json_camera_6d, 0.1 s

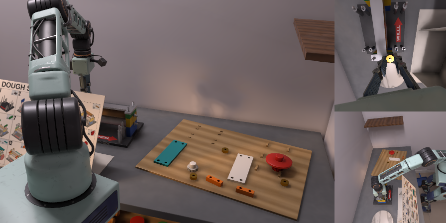R -322 -47 1354, -3 90 44, -5 44 -90, 24. Base. Camera 1509, 2 -90 -44
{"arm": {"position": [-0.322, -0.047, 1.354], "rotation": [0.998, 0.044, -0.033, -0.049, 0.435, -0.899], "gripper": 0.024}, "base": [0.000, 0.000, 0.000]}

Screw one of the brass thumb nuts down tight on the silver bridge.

{"arm": {"position": [-0.322, -0.046, 1.354], "rotation": [0.880, 0.224, -0.418, -0.474, 0.381, -0.794], "gripper": 0.000}, "base": [0.000, 0.000, 0.000]}
